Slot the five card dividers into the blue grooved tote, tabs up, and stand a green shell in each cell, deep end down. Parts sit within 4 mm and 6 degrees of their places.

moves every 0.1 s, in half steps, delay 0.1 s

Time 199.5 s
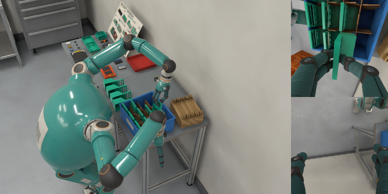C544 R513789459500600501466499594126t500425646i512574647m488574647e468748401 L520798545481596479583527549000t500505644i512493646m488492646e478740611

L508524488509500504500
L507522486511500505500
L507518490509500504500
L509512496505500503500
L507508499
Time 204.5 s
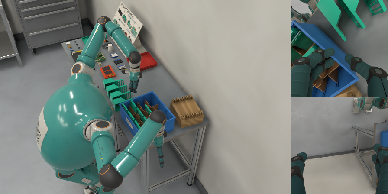C544 R513789459500600501466499594126t500425646i512574647m488574647e468748400 L484811594500600498527502596019t500519646i512483646m488482647e438731647

L440540606502460501500e391558553
L440562606502460501500
L440568606504460502500
L440560606504460502500
L442540603503460499500
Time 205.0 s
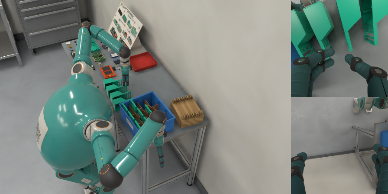C544 R513789459500600501466499594126t500425646i512574647m488574647e468748400 L468825623500600499490501599019t500519646i512483646m488482647e408748661

L446518594503464499500
L460506570502474501500
L478500543502484501500e463524493
L492498521502492501500
hold
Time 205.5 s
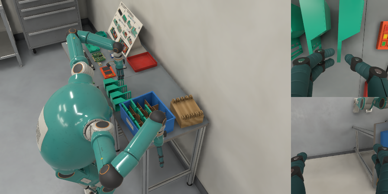C544 R513789459500600501466499594126t500425646i512574647m488574647e468748401 L457829642500600499465501594019t500519646i512483646m488482647e384760660

L500500500
hold
L502502501
L505510498
L508522497
L507538499
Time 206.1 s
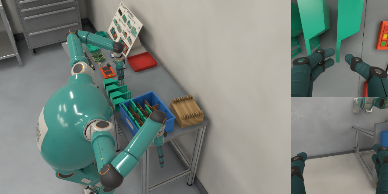C544 R513789459500600501466499594126t500425646i512574647m488574647e468748401 L458830642500600500465500594019t500519646i512483646m488482647e385760660

L504552500
L502556501
L499554502
L499542502
L499526502
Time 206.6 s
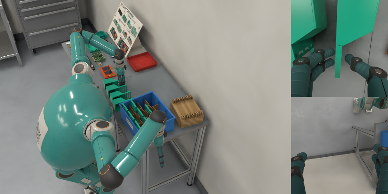C544 R513789459500600501466499594126t500425646i512574647m488574647e468748401 L458844643500600500465500594019t500519646i512483646m488482647e390758661

L499512502
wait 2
L500500500
Lt500495500i500504500m500504500
Lt500494500m500505500
Li500504500m500505500
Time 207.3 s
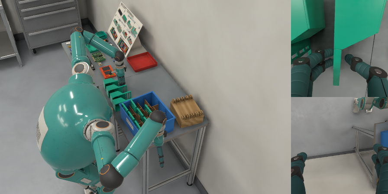C544 R513789459500600501466499594126t500425646i512574647m488574647e468748401 L458846643500600500465500594018t500519646i512483646m488483647e391758661

Lt500494500i500504500m500505500
Lt500494500i500504500m500506500
Lt500494500i500504500m500506500
Lt500494500i500505500m500506500
Lt500500499i500505500m500500499
